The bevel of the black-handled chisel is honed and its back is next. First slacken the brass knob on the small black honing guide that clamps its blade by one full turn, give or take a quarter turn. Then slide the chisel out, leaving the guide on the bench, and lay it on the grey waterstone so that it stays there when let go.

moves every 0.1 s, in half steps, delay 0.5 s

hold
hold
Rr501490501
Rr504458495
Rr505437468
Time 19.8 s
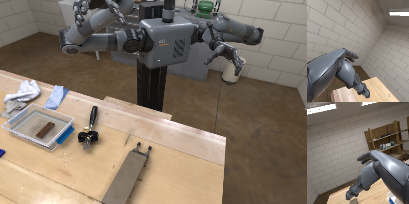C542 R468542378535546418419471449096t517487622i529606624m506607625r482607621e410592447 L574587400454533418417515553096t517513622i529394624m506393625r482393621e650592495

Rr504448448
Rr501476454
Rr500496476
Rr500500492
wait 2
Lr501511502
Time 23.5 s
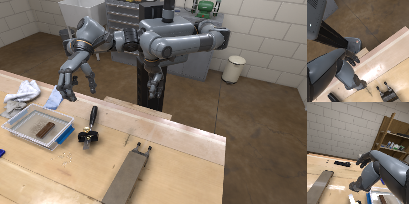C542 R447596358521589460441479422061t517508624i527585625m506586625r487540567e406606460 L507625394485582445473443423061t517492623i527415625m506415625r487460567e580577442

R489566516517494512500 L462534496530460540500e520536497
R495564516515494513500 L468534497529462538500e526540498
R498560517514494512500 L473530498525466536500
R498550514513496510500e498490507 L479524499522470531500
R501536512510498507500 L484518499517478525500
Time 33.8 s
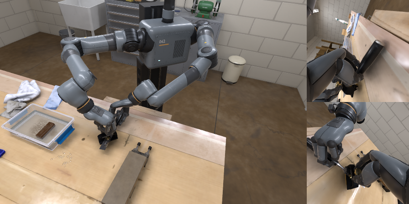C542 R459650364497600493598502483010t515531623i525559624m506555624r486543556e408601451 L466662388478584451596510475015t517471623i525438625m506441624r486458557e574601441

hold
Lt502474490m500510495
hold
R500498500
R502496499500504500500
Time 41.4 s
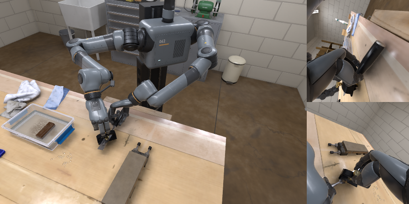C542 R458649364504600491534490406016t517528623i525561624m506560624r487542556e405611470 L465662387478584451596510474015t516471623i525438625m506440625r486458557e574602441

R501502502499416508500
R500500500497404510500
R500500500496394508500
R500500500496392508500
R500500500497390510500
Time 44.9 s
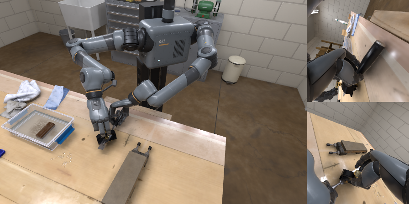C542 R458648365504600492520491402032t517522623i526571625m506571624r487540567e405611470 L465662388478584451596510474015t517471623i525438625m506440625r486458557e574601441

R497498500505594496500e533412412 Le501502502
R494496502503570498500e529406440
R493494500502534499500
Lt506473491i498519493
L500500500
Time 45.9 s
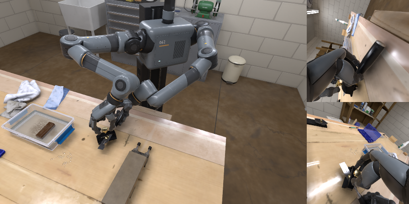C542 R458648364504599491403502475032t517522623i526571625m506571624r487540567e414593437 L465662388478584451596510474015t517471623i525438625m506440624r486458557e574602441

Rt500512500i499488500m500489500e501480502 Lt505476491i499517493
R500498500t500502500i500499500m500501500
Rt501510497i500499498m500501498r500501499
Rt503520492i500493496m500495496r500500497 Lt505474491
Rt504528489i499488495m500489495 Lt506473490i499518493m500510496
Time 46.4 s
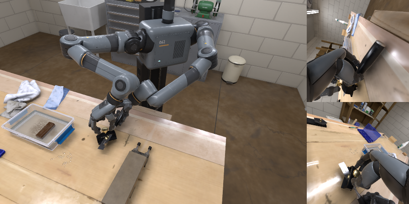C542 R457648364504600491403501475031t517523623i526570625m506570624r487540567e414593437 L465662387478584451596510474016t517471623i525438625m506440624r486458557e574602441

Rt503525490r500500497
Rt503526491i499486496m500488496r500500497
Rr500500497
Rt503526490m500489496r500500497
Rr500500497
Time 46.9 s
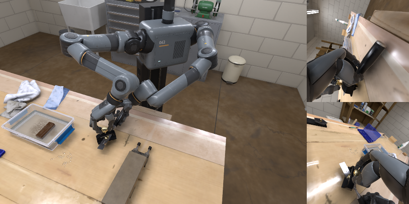C542 R457648364504600492403501475018t516529623i525564624m506564623r487540565e415591437 L465662387478584451596510474016t517471623i525439625m506440624r486458557e574602441

hold
R502500499498484501500r500501498e490518513
R503500500498454504500e477552535
R502500503498432504500
R502500503496416505500r500501499
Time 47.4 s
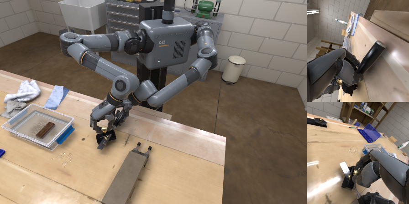C542 R457648364504600491403501475016t517530623i525563624m506563623r487540561e415591437 L465662387478584451596510474016t517471623i525439625m506440624r486458557e574602441

R502500503496404508500e469558594
R502500503495398509500
R502500503495394509500
R501500502495398506500e492520572
R501500502495400506500
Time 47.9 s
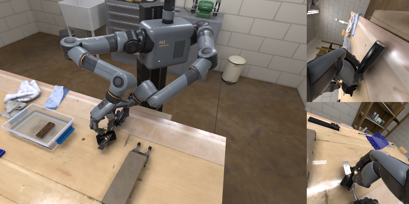C542 R458648364504600492415499447016t517530623i525563624m506563623r487541558e411599444 L466662387478584451596510474015t517471623i525439625m506440624r486458557e574602441

R501500502495404506500
R501500502498408507500
R501500502498408507500
R500500500498406507500
R500498500498404507500
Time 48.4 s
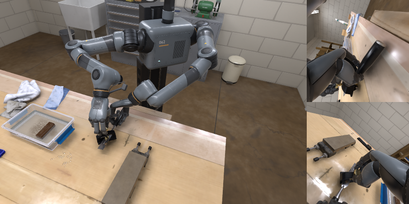C542 R457648364503600492495492400016t517530623i525563624m506563623r487542557e405611468 L465662388478584451596510474015t517471623i525439625m506441624r486458557e574602441

R502498499498400507500
R502498499498408507500
R501496502500444503500
R501496502
hold
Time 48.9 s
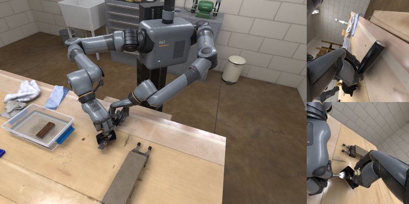C542 R457649365503600491575492434016t517530623i525563624m506563623r487542557e405609466 L465662388478584451596510474015t517471623i525438625m506441624r486458557e574602441

hold
R503500500501500502500 L502502509
L505502516
R503500500501500502500
L502500506
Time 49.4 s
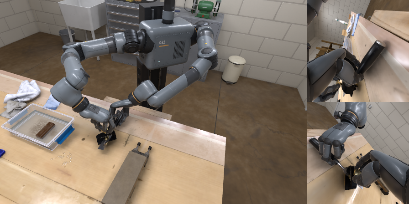C542 R457649365504600491599495491016t517530623i525563624m506563623r487542557e408608453 L465662387478584451596510474015t518471623i525438625m506441624r486458557e574602441

Lt504473490
hold
R500500500
R499502498m500488495r500501499 L502500509503500500500
R500502497503500500500 L506498521504500499500
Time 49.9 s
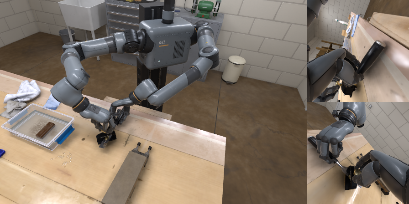C542 R457649365503600492599496491016t517530623i525563624m506563623r487542557e408607452 L466662389478584451596510474015t517471623i525439625m506441624r486458557e575601441

R502502496504500502500 L510498535504500499500
R502502496504500502500 L513498546504500499500
R500502497504500502500 L513498553
L513496556503500500500
R502502499501500502500 L514498557504500499500
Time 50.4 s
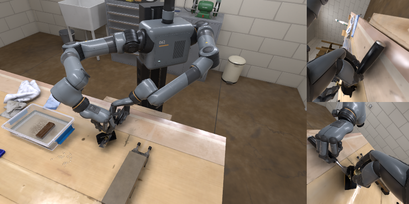C542 R457649365503600492599496491016t517530623i525563624m506563623r487542557e408607452 L466662390478585452596511474015t517471623i525439625m506441624r486458557e576600441

L514498557
R502502499503500500500 L514496555
R502500499e500488497 L513496550
R502498499501502502500 L518494534502500499500
R498494501501506502500 L524488512503500498500
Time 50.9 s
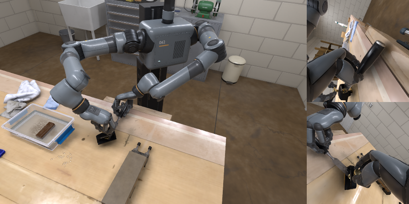C542 R457649364502600495600497491016t517530623i525563624m506563623r486543556e409605450 L470662403478586454596511475015t517471623i525439625m506441624r486458557e581590441

R490488500500512500500 L531488494504502499500t504474491m500508497
R482480499500520500500 L534488482
R471480502501526502500 L532492466503504498500
R458480504503532500500 L526496452
R452486504503536500500 L516500445503504498500
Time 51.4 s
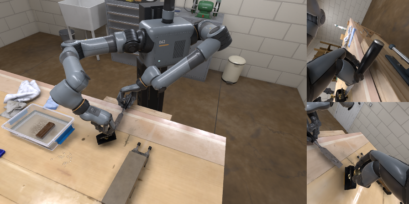C542 R457649364501600497599498490016t517530623i525563624m506563623r486543556e409603448 L474661417479587455596510475015t518472623i525439625m506441624r486458557e582577443

R450492503503538500500 L505500441503504498500t503475491i499517493
R450494503501536502500 L496502440503502498500m500507497
R451496505501536502500e492502536 L491502442503502498500
R452498507503536500500 L485504444503504498500
R450498508503536500500 L483502445
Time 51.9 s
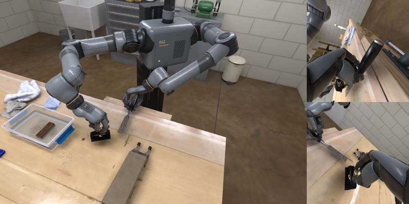C542 R450645364501600499595499469016t517530623i525563624m506563623r486543556e407605455 L482659409479588458596510473015t518472623i525439625m506441625r486458557e592585442

R458498507500530500500t503525491m500487494 L481502449502502499500
R468500507500524500500 L480502455502502496500e439514499
R479500506501518502500 L483502465500502497500e448504502
R488498507501510502500 L488500474e464502502
R496498505500504500500 L495498486e479502499
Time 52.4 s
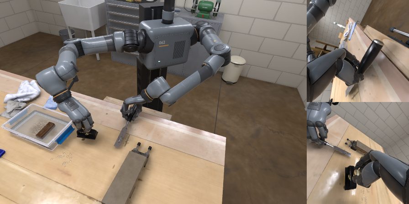C542 R436644365500600501578501438016t517530623i525563624m506563623r486543556e405607465 L480660393480591463595508470015t518472623i525439625m506441625r486458557e587598441

L500498497500500500500e492500499
R501496502
Lt502475491
hold
hold
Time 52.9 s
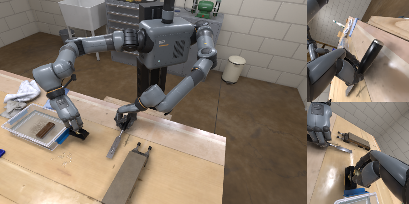C542 R428645367500600502563501423016t517530623i525563624m506563623r486543556e405609471 L475662381481592465594507468015t518472623i525439625m506441625r486458557e573602441

L501496502
R502494503
hold
hold
hold
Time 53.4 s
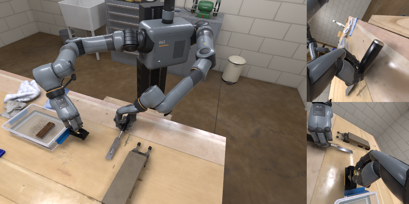C542 R428645367500600502563501422016t517530623i525563624m506563623r486543556e405609471 L475662381481592465594507468015t517472623i525439625m506441625r486458557e572602442

R498500501504496499500
R497502500506490498500 L501500502497502500500
R500504500 L501506502e500494500
R503504500501498502500 L501512502e497496500
R507504500503500510500 L501512504e497502500
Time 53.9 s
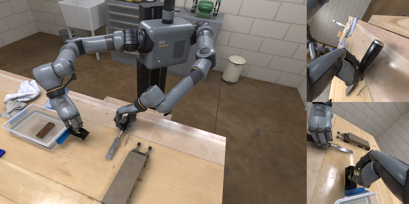C542 R428645367500600502563501422016t517530623i525563624m506563623r486543556e405609471 L475662381481592465594507468015t517472623i525439625m506441625r486458557e572602442

R513506497505500519500 L501510504
R516510498507500522500
R516510498507500522500e501482479
R509506498504500515500e502496486
R503504500
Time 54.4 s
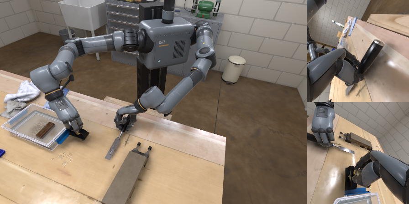C542 R427646367501600505567503425016t517530623i525563624m506563623r486543556e405608469 L475663381481591464594507467015t517472623i525439625m506441625r486458557e572602442

hold
hold
hold
R501506502502500499500t502516495i499492497m500492496 Lt501484496i499511497m500505498
R501504502t500503500i500499500m500499500 Lt500497500i500502500m500501500
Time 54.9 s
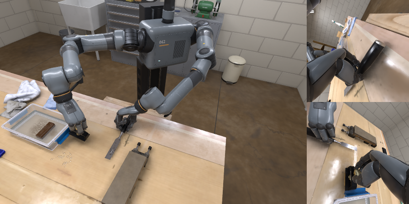C542 R430648366483598510565519426016t517530623i525563624m506563623r486543556e405603464 L475664381481591464594507467015t517472623i525439625m506441624r486458557e572602442

R500502500t500499500i500501500m500501500 Lt500501500i500499500m500499500
Ri500502500m500502500 L499498498t500501500i500498500m500498500
R500500500t500499499i500502500m500502500 Lt500501499i500498499m500498499
R500494500t500499499i500503500m500503500 L500494500t500502500i500498500m500497500
R501480502t500493500i501508500m500508501r500499503 L502478503t500506499i501493499m500490500r500501503
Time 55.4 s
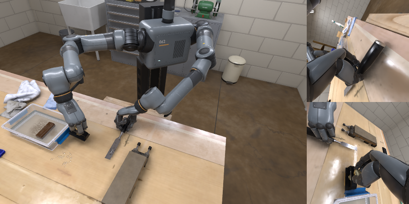C542 R430648366483598510565519426017t517529623i525562624m506562623r486543556e405603464 L475664381481591464594507467016t517472623i525439625m506441625r486458557e572602442

R504464502t500487500i501513500m500514501r500498506 L506462508t500509500i501489500m500487500r500501505
R515456506497494500500t500484500i502517500m500518501r500498507 L518448517497504500500t500506500i501491500r500501505
R527454515493488498500t500487500i501513500r500499506 L532438526495510496500t500502500r500501506
R545462526490484497500i501508500r500499505 L554436534494514492500r500501505
R564474534489482496500e499516521 L570438539494516492500t500499500
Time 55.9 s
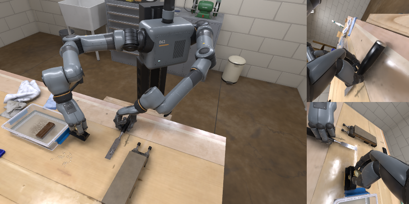C542 R430647366483598511565519426023t517526623i525566624m506566623r486543556e405603464 L475663381481591464594507467022t517476623i525436625m506438624r487458557e572602442

R572486538489480496500e498514524 L579444537492516493500
R575498538489480496500e500516520 L584452537494514492500r500500501
R574510537491480495500e500520523 L586456537494514492500
R571518534490480493500e501520522 L586458537495516494500
R570526532488480494500 L589462537494516492500
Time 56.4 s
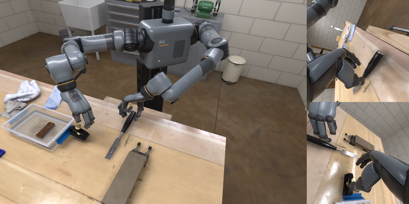C542 R438636370484599503572514432060t516509623i527585624m506585624r487540565e405605466 L484648387481590461591502460040t517482623i526426625m506426624r487460565e583589441

R569534530489480496500 L592466538494516492500
R564544524491482495500 L591466536494516492500
R556554517490482493500 L588468533495516491500
R543554513491482495500 L576474527497512492500
R530550507492486496500e501504504 L557482522496510495500
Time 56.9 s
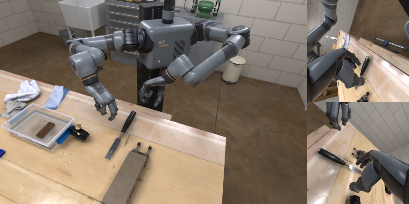C542 R459638379489599489584503446061t516508623i527585624m506585624r487540566e405610472 L508635398481588457585493447039t517481623i526426625m506426624r487460567e606577448

R518538501493490498500e500500503 L533492513
R509526498496494498500e500504503
R502514499498496497500e501502502 L502500499
R500504500e500500503 L499500498502500499500
hold
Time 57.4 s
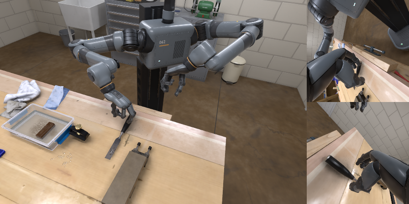C542 R474651384496598479592495461061t516508623i527585624m506585624r487540566e406614476 L530626406480586454576484438039t517481623i526426625m506426624r487460567e624572461

hold
R498516491t500505500i500497500m500497500
R497534482t500510500i499491500m500492500
R498536481498498501500t500514500i499488500m500488500
R500530487t500512500i499488500m500488500
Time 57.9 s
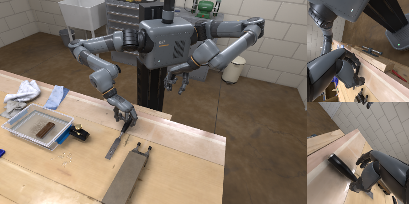C542 R476656384499597476594493466061t516508623i527585624m506585624r487540566e406614476 L533626407480587454575483436039t517481623i526426625m506426624r487460567e627571463

R500522493t500510500i499488500m500488500
R499514496t500508500i499489500m500488500
R500508500t500508500i499488500m500488500
Rt501509500i500495500m500495500
Rt501510500i500499500m500495500
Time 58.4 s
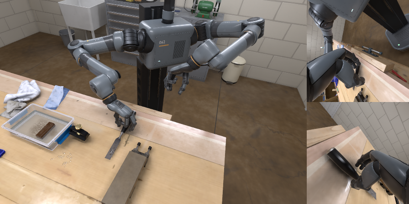C542 R476663380498597475594493467041t516519623i526575625m506576624r487540566e406614473 L533626407480587454575483436039t517481623i526426625m506426624r487460567e627571463

Rt502505499i500496499m500498499
Rt503515495i499490497m500492496r500501498
Rt504525490i499484494m500487493r500500497
Rt504528489i499485494m500487494
Rt504530489i499484494m500486494r500500497
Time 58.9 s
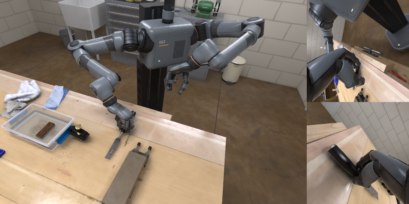C542 R475665380498597475594493467019t515527624i525563625m506562625r487540566e406615472 L533626408480587454575483436039t517481623i526426625m506426624r487460567e627571463

R502502499r500500497
R502490496t505529489
R502472493r500500497
R503450485500500500500
R506434472t504526491i499485495m500488495r500501497
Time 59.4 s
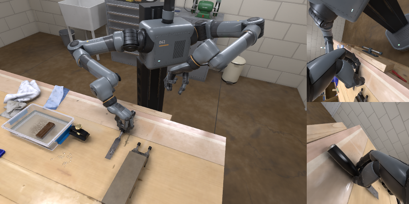C542 R475665380498597475594493467016t515528623i525561624m506560624r487540564e406615472 L533626407480587454575483436039t517481623i526426625m506426624r487460567e627571463

R511428449500502500500t504528490
R517430427t504529489i499484494m500486494r500501498e506456420
R522442410r500501499 L502500499
R524456406498502501500t504528489r500501499
R520470414
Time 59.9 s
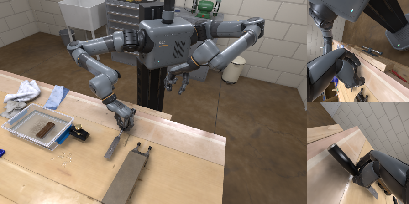C542 R476658377498597475594493467016t516528623i525561625m506560624r487540559e406614470 L533626407480587454575483436039t517481623i526426625m506426624r487460567e627571463

R518482425
R515488431499502498500t504527490i499485495m500487494r500501499
R508494438497504500500e529466452
R505498448e518526461
R509504453e517566459
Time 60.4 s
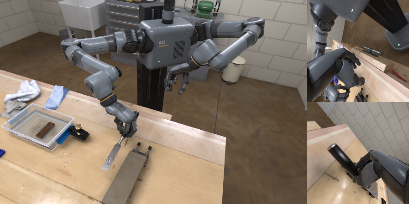C542 R481643355497597475594494465016t515528623i525561625m506560625r487542557e409601449 L533626407481587454575483436039t517481623i526426625m506426624r487460567e627571463

R511506451499500498500e524572459
R512514443t504526491m500488494e533566454
R512526437498502501500e542558450
R510530447e536538462
R504532466e525524476
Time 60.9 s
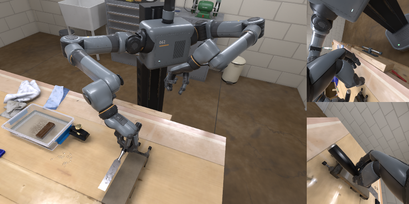C542 R484641338497597475593494464016t516529623i525561625m506560625r486543556e416592434 L533626407480587454575483436039t517481623i526426625m506426624r487460567e627571463

R500520487
R499506498
hold
R501498502
hold
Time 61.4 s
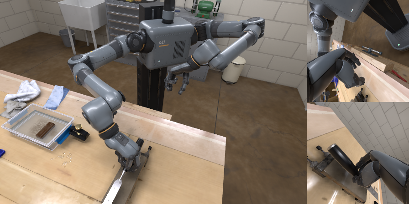C542 R487647323496597475593494463016t516528623i525561625m506560624r486543556e426608422 L533626407480587454575483436039t517481623i526426625m506426624r487460567e627571463

R503502500499498498500
R504508502499494498500
R504514502
R503516500
R500514500
